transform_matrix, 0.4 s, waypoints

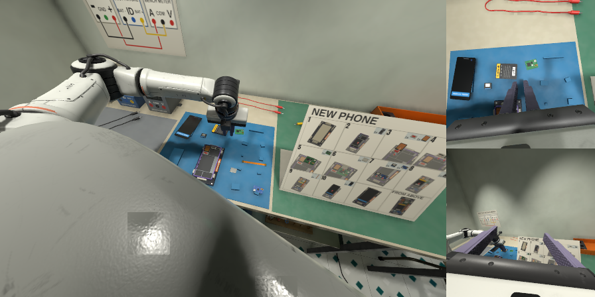R 315 -279 470, 69 72 -7, 67 -67 -31, 128. L 491 270 63, 32 15 -94, 43 -90 0, 17. Base. Head 35 53. Camera 131 42 523, 49 34 -80, 58 -82 0
right matrix: 0.273 0.672 0.688 0.315 -0.168 -0.671 0.722 -0.279 0.947 -0.313 -0.070 0.470; gripper: 0.128
left matrix: 0.845 0.431 0.316 0.491 0.403 -0.902 0.153 0.270 0.351 -0.002 -0.936 0.063; gripper: 0.017
base: 0.000 0.000 0.000
head: 0.613 0.933

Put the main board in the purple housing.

right matrix: 0.273 0.673 0.687 0.314 -0.168 -0.670 0.723 -0.279 0.947 -0.313 -0.070 0.470
left matrix: 0.797 0.511 0.322 0.579 0.473 -0.860 0.194 0.262 0.376 -0.002 -0.927 0.049
head: 0.611 0.932
